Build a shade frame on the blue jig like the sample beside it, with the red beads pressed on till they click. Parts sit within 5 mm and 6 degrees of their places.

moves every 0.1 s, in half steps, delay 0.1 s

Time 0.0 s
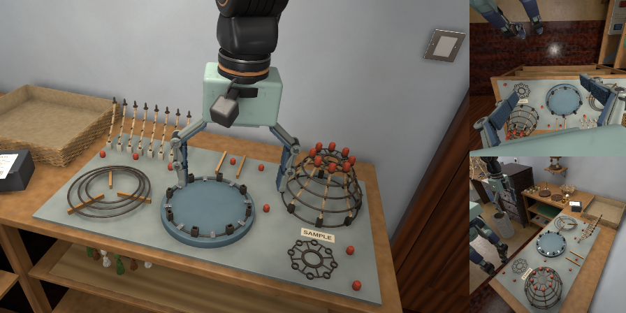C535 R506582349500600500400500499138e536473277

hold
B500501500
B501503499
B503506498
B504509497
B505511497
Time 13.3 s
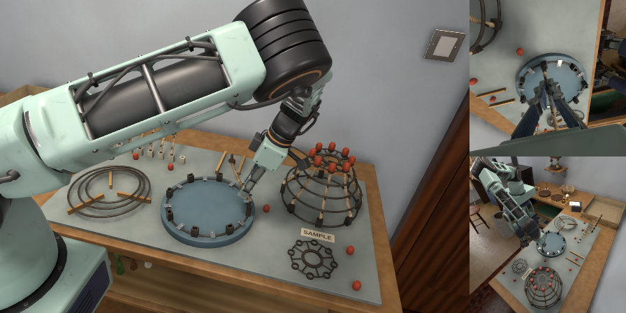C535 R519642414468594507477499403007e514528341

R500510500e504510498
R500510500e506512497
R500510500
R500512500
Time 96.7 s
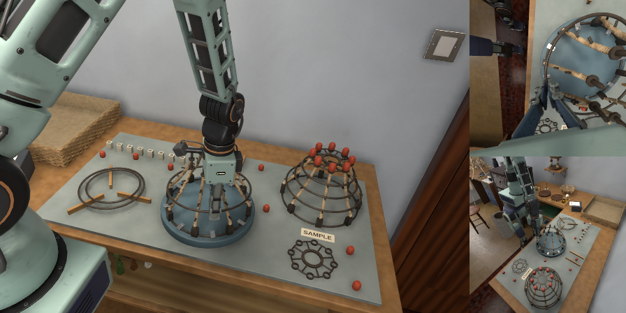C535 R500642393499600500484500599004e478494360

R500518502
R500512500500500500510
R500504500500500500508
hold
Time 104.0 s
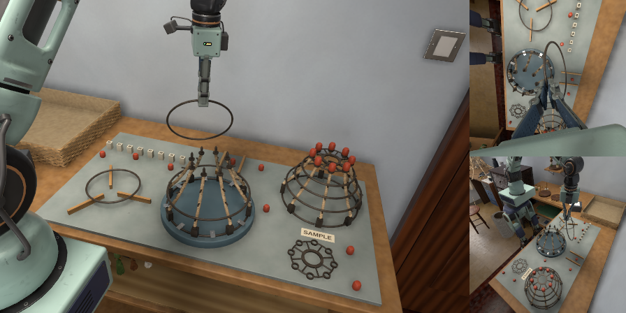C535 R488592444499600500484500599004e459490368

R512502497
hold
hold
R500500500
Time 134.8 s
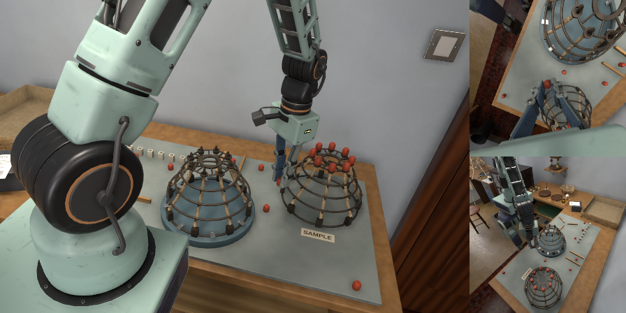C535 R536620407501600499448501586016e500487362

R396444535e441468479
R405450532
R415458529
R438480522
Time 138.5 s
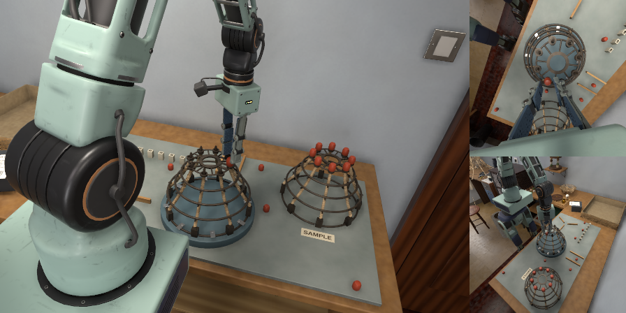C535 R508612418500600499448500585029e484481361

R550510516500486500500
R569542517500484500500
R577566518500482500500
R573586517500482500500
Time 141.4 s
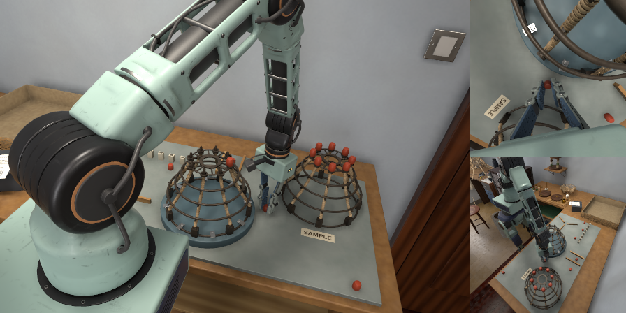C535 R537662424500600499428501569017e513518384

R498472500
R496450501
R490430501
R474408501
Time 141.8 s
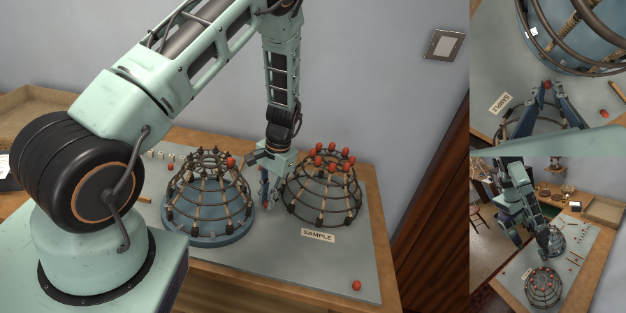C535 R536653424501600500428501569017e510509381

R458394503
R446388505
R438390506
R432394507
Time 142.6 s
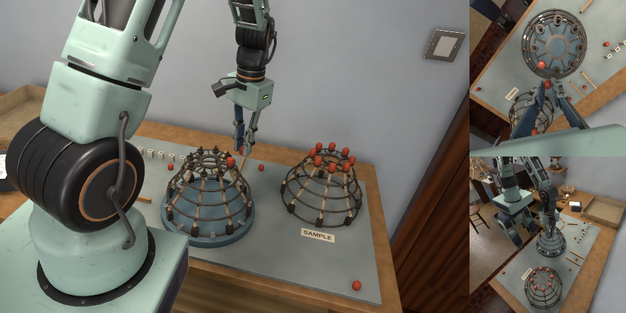C535 R512610426501600500428501569017e485482363

R470496504
R486516504
R496524501
R500522500
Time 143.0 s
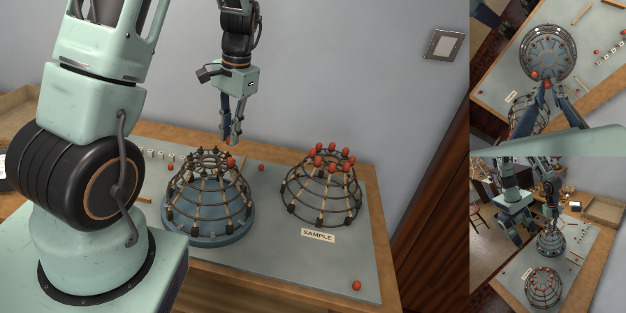C535 R506608427500600499428501569017e484482364

R500514500
R500506500
hold
hold
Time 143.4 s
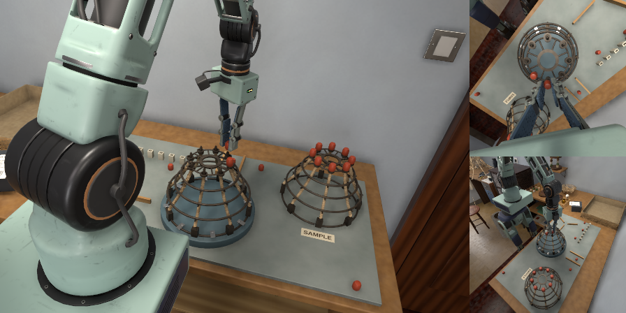C535 R506612427500600499428500569017e485483366

R502506502
R502510502
R500514502
R500516500
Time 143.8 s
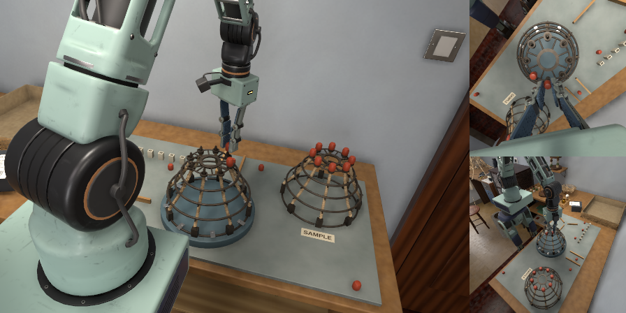C535 R506614427500600499428500569017e486484367

R498516500
R498516500
R498518500
R498520500
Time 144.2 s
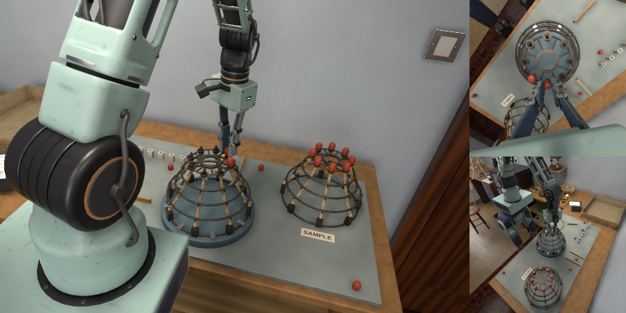C535 R506617427500600499428501569017e486485368

R500520500
R502524500e511510509
Re511510509
hold
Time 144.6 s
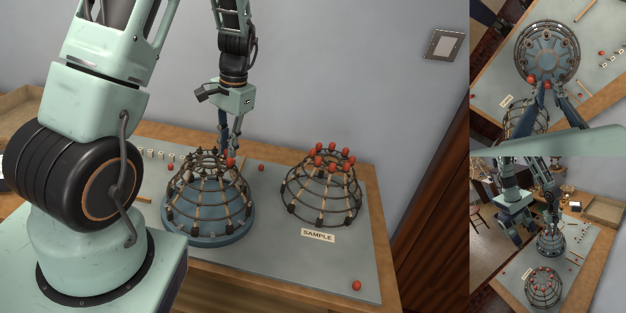C535 R505619427500600500427500569017e488486369

hold
R502504500
R502494500498502500512
R502492498
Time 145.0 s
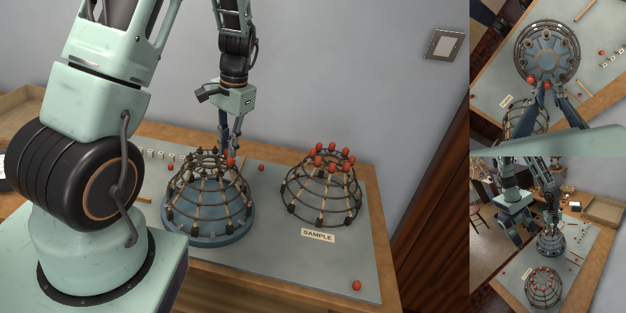C535 R506618427500600499428500569018e487486369

hold
hold
R500498502
R500486500
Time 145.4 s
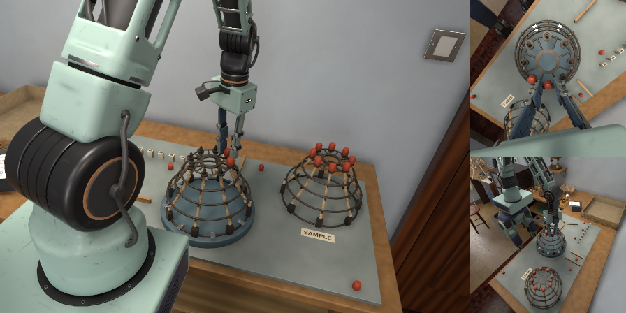C535 R506618427500600499428501569029e487486369

R500474500
R495466505
R485464512
R462474533
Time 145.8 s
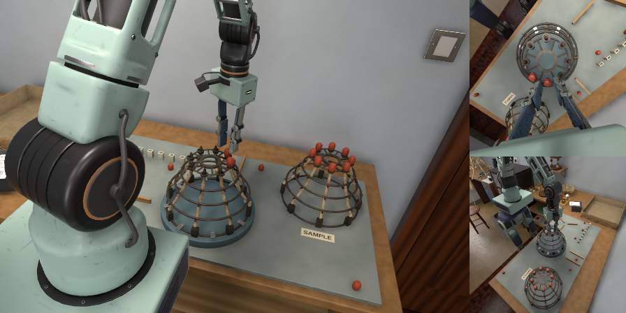C535 R505612428500600499428500569029e486484366

R436490554
R416514571
R411536576
R411556576
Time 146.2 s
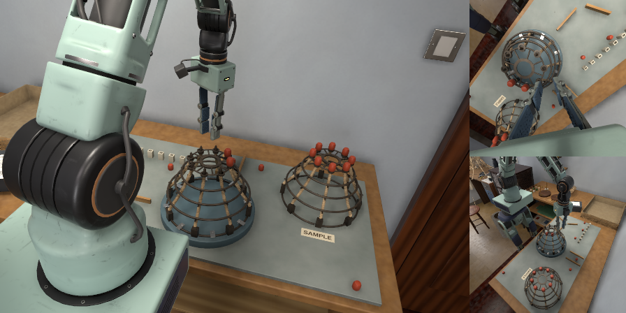C535 R491612440500600498428501569029e481486372

R417568573502500500500
R426580566
R431588561
R437598556
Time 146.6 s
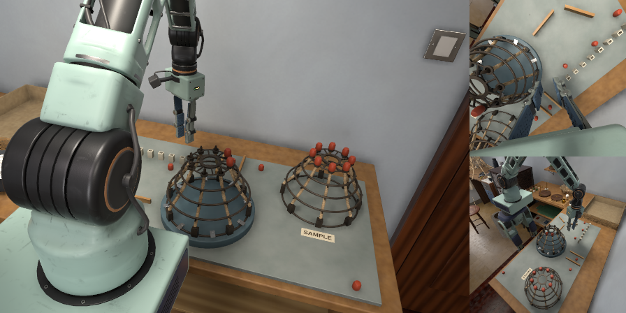C535 R473627456500600498428501569029e474498388

R446598551e478582561
R460588537e484574548
R475574523e488558534
R489554511
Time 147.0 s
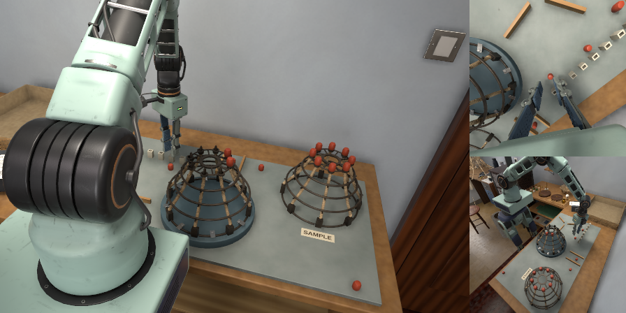C535 R461649466500600498428502569029e468519404

R499538504
R502524500
R502514500
hold
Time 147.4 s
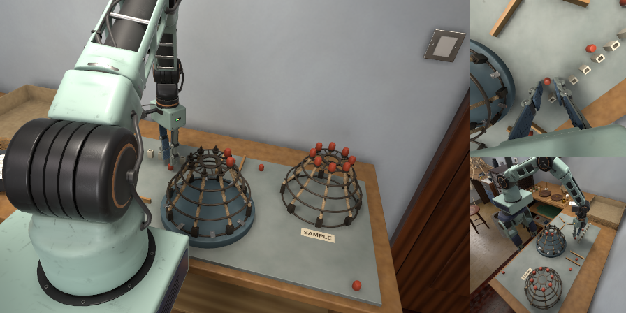C535 R461655466500600499428501569029e468523406

hold
hold
R502506500
R504516499
R504524499
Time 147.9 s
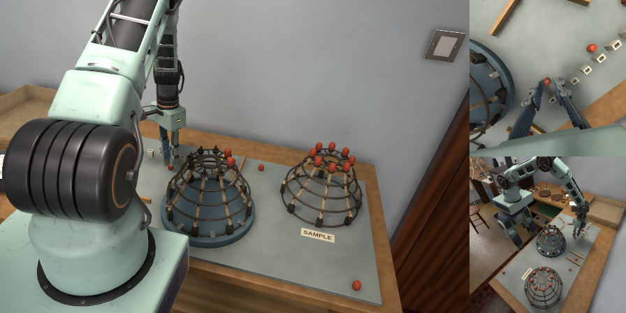C535 R461656466500600499428501569029e468524406

R502528500
R500524500
R500514500500500500471
R500506500
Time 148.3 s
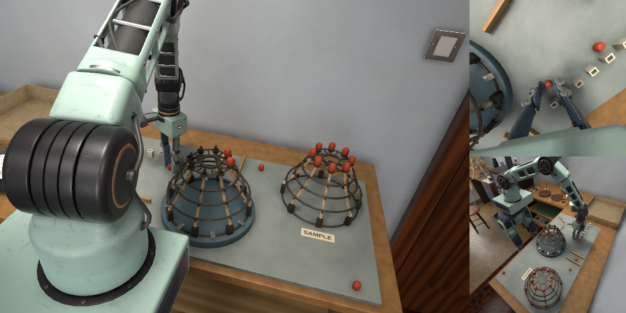C535 R462661466500600499428501569029e468527407

R500502500
hold
hold
hold
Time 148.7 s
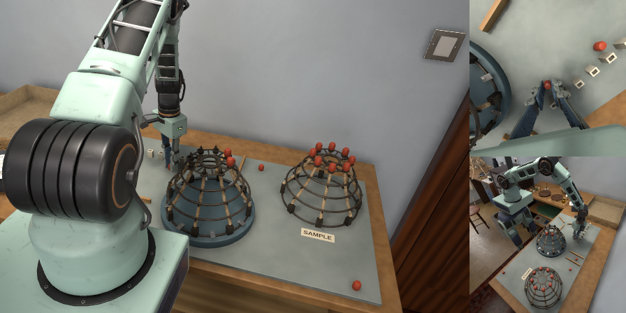C535 R462662466500600499428501569018e468527408

R500498500
R500488500
R500476498
R503456494
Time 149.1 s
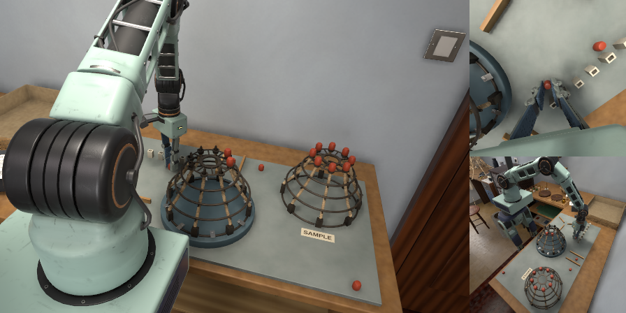C535 R462660466500600499428501569017e468525407

R509438489
R523422473
R537414455
R543410444
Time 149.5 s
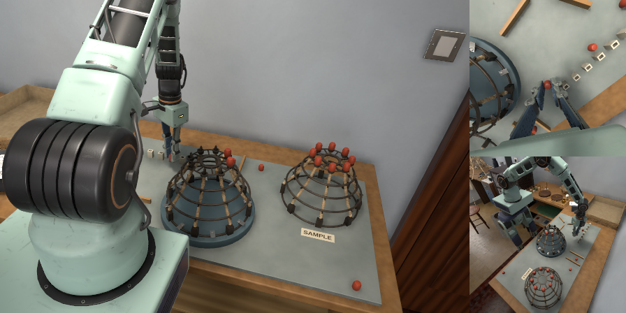C535 R464648463500600500428500569017e469515402

R547408438
R548412437
R548414437
R550414435
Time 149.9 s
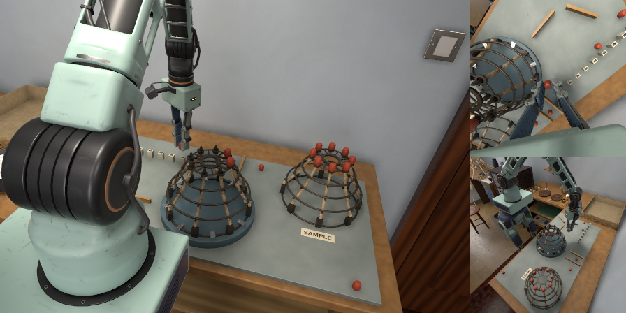C535 R474628450500600500428500569017e475497387

R548418437
R545428442
R536444451
R526474468
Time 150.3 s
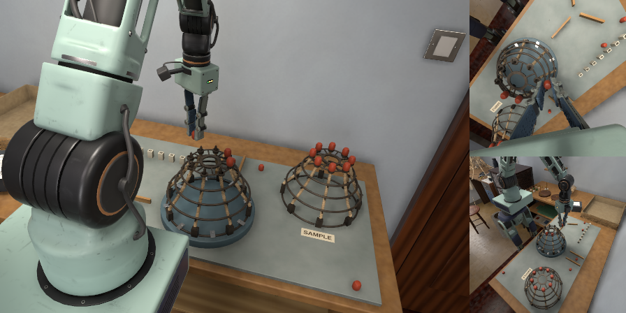C535 R485610436500600500428500569017e477484370

R516502482
R507520493
R502522498
R500518500
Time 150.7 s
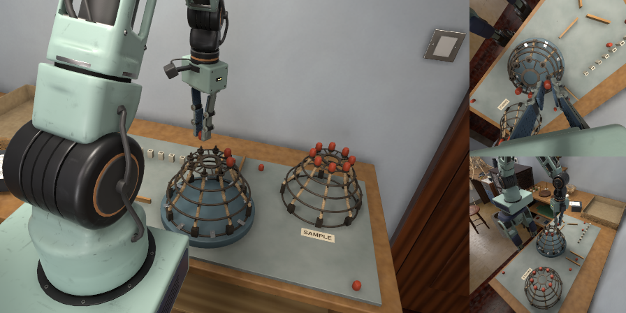C535 R489609431500600499428500569017e478482366

R500512500
R500506500
R500502500
hold
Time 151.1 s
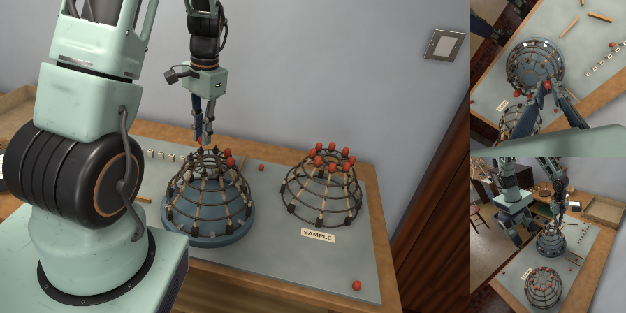C535 R489612431500600499428501569017e478483368

hold
R498506500
R496510501
R498514500
R500514502e509506505
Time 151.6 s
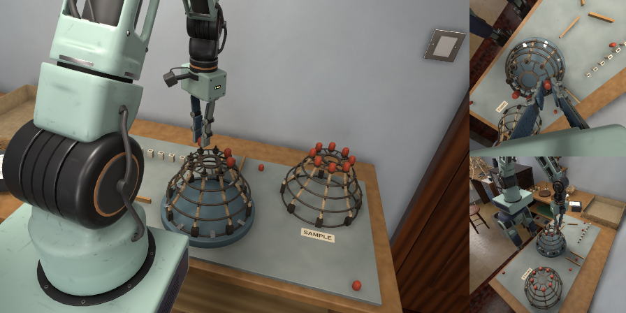C535 R488614431500600499428501569017e478483369

R500516500e509506507
R498518500e505506509
R496520501
R498520500
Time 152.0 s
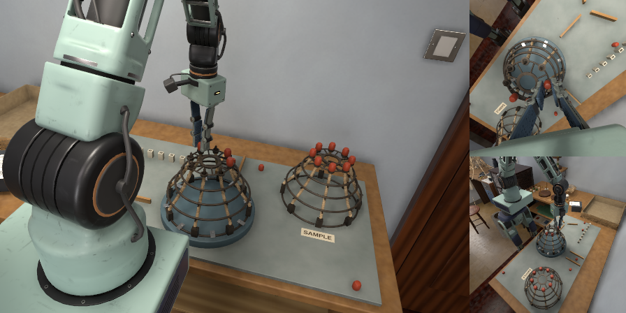C535 R488617431500600499428501569017e480485371

R498520500
R498524502
R497524504500500500500
hold
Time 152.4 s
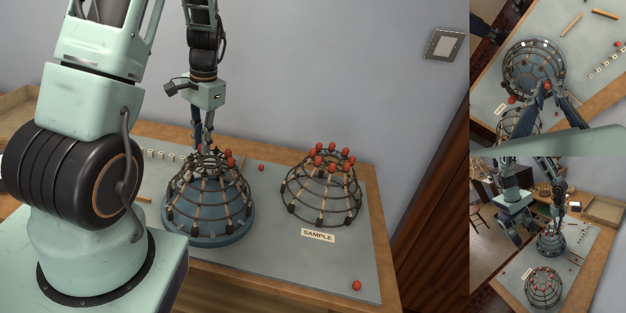C535 R489619431500600499428501570018e480485372

hold
hold
R495504505
R494494503500500500511
R496494502
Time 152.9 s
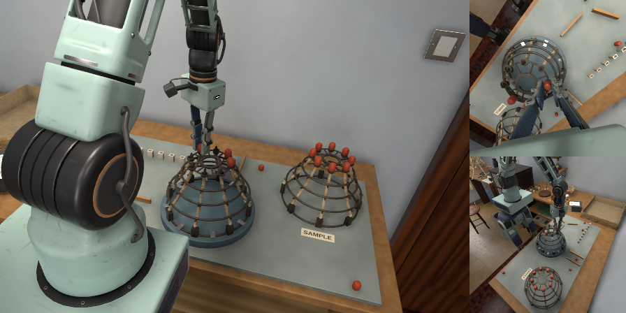C535 R488619432501600499428501570017e479485372

R500494500
R502498500
R500498500
R500488500
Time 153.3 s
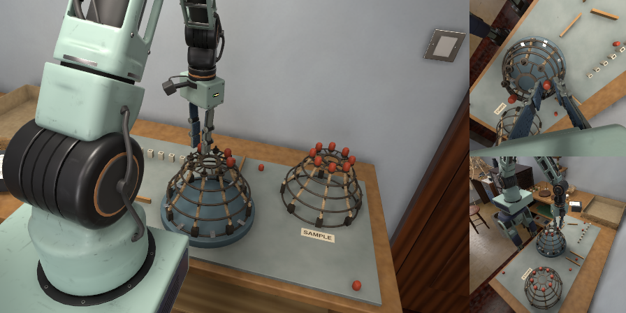C535 R488618431501600499428501570029e479485371

R500476500
R502464502
R509462507
R525472521
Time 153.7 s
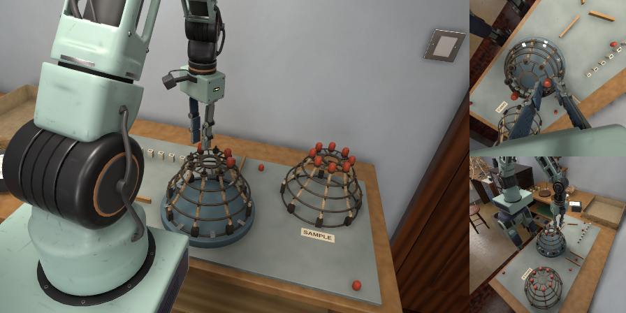C535 R488613432501600499428501570029e479483369

R545490537
R565514554
R579534567
R583548570
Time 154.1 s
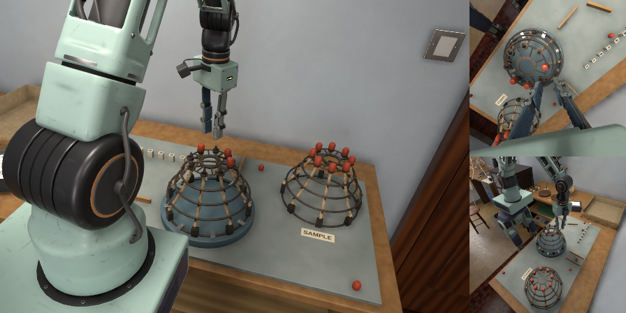C535 R499611441500600499428501570029e485490376

R581554568
R579562567
R577568567
R575572565
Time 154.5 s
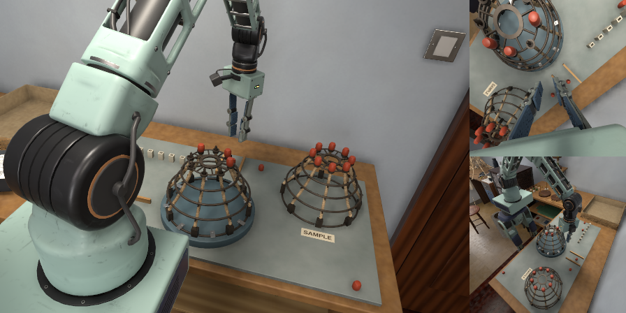C535 R517624456500600498428501570029e495508389

R570574562
R564580556
R559584553
R541576537
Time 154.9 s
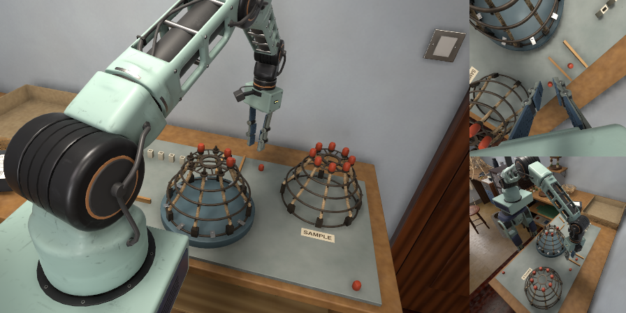C535 R530638467500600498428501570029e501526397

R523566523
R509550511
R502534504
R500518502
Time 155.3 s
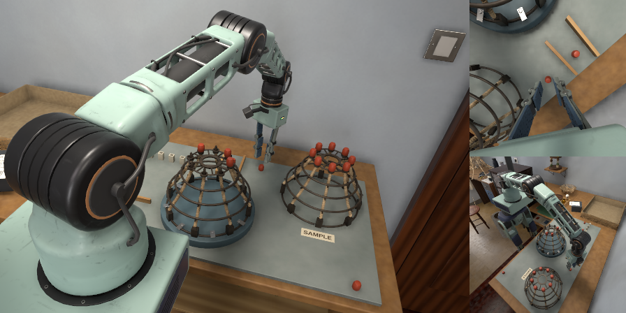C535 R536653473500600498428501570029e504545402

R498510502
hold
R500502500
hold
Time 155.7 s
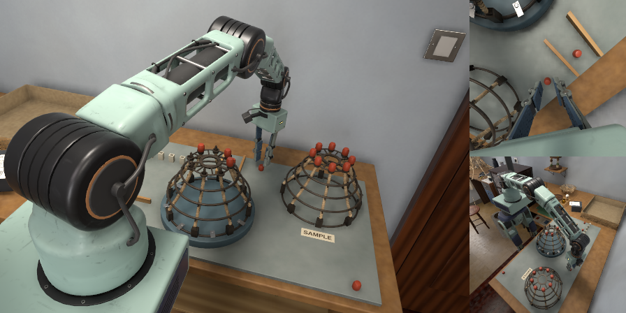C535 R536655473501600499428501570029e504546402

hold
R502508500
R504516499
R502524500
R500526500
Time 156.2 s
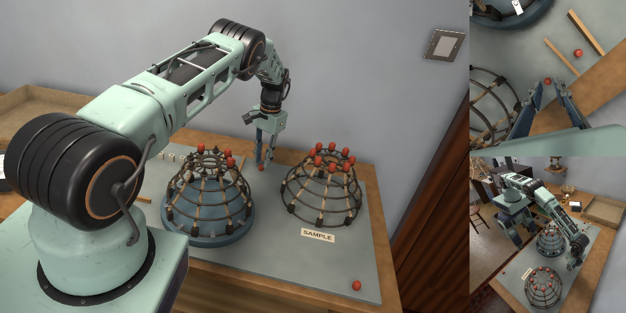C535 R536657473501600499428501570029e504548402

R500522500
R500516500500500502471
hold
hold
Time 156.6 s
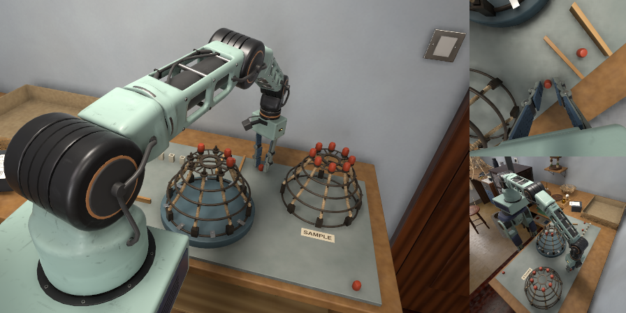C535 R536661473500600499428501570027e504552402

hold
hold
hold
R500498500
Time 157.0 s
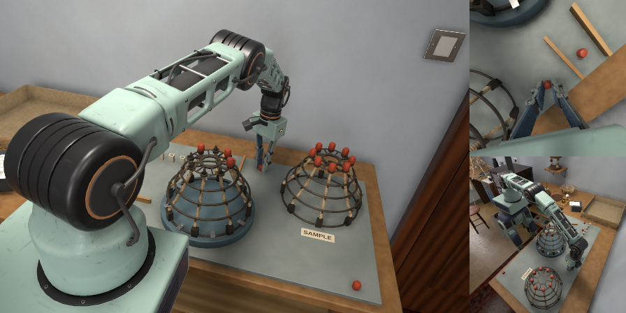C535 R536662473500600499428500570017e504552402

R500488500
R500472498
R495450493
R486432484
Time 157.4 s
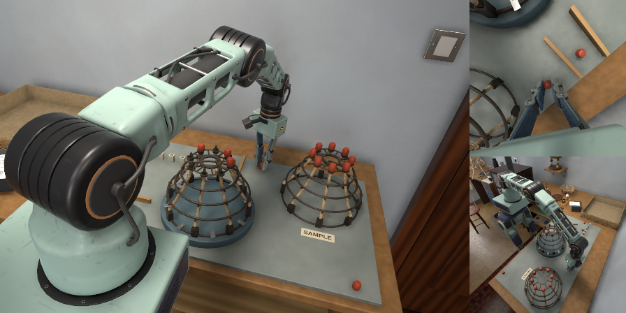C535 R536659473500600499428500570017e504549402

R465418464e493388473
R447412446e485370462
R437412435e474370455
R435416432e465382450
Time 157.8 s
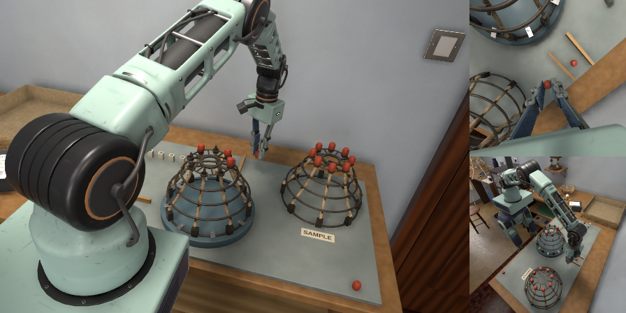C535 R530642466500600500428500570017e502526396

R433420430e461396446
R431420430e458404441
R431420430e458412437
R431420430e455418433
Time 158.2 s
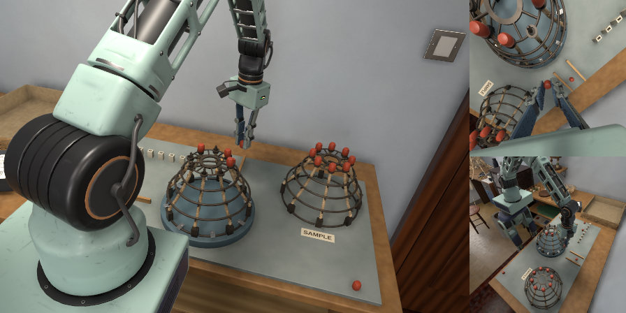C535 R515624450500600500428500570017e494501384

R437428435e457432435
R444440443
R458466459
R473490475
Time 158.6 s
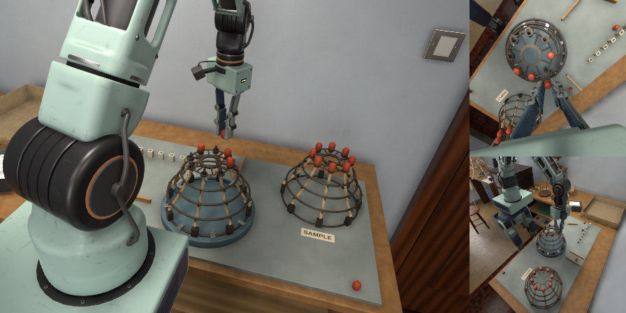C535 R502609436500600500428500570017e484485369

R489514489
R498524498
R500522502
R500514500
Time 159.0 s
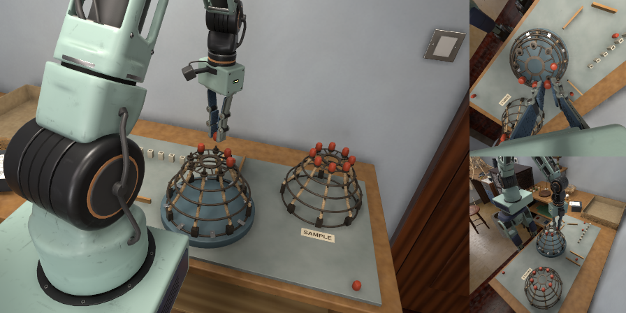C535 R498610433500600499428500570017e483484368

R500506500
hold
hold
R498506502
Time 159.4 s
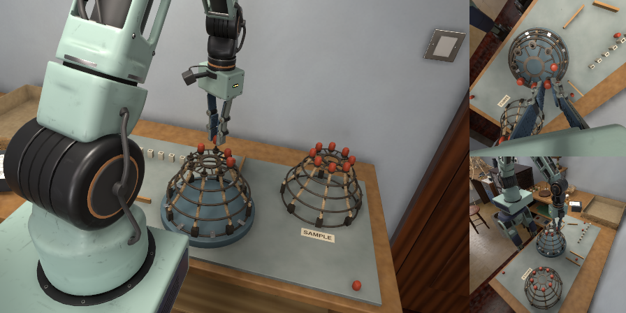C535 R498612433500600499428500570017e483484369

R498512502
R500514502
R500514500
R500516500
